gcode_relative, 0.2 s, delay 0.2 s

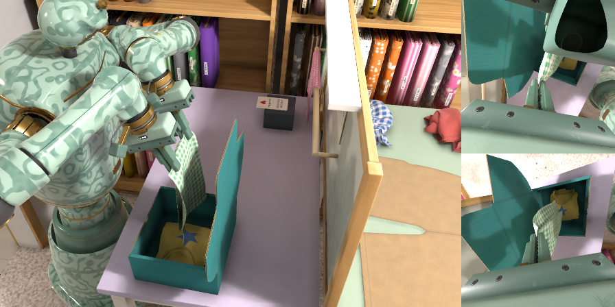R 438 -258 347, 39 6 -92, -92 1 -39, 3. L 440 -156 352, 39 -8 -92, -92 1 -39, 4. Base. Camera 663 -865 944, -12 74 -66, 99 16 0

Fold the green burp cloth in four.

T1 G91 G1 X-1.3 Y10.7 Z4.6 A-0.1 B0.6 C0.4 S5.7
T2 G91 G1 X-2.4 Y10.9 Z4.4 A-0.2 B0.4 C0.9 S1.1
